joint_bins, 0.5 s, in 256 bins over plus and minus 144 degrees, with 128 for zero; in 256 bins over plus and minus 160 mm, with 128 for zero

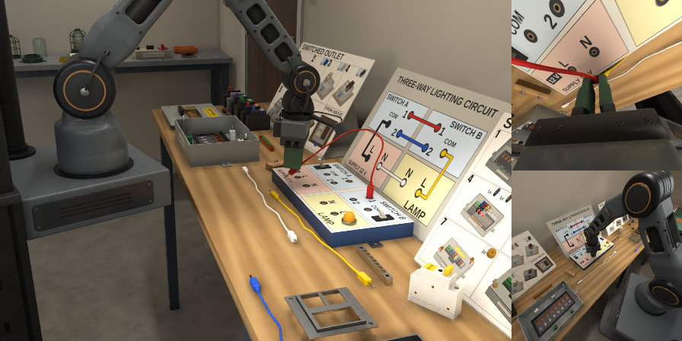R joints 21 33 109 2 40 24, 459 -150 88, -4 3 -100, -73 -69 0, 11. Torso joints 564. Base. Camera -266 -1045 492, 54 77 -35, 82 -57 1

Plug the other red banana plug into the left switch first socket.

122 130 126 88 116 176 0 128 128 128 128
